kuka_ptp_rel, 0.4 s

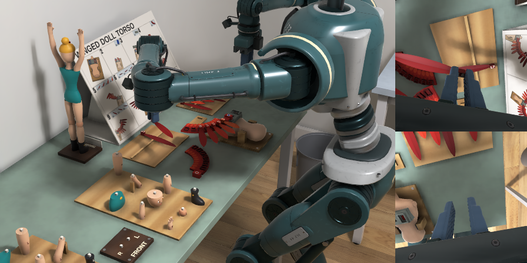R joints 81 55 -80 132 88 -96 76, 334 -187 140, 0 0 -100, 0 -100 0, 22. L joints 89 44 -94 104 -91 85 -57, 454 180 112, 0 -1 -100, 89 -45 0, 11. Torso joints 312. Base. Camera -338 1396 909, 41 -76 -50, -88 -47 1

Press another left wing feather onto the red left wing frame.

R: PTP_REL {A1 0.04, A2 -0.02, A3 0.02, A4 -0.02, A5 0.06, A6 -0.03, A7 0.00}
L: PTP_REL {A1 -0.17, A2 0.36, A3 0.03, A4 9.59, A5 -1.19, A6 0.29, A7 -7.27}
L: GRIP(8.7)
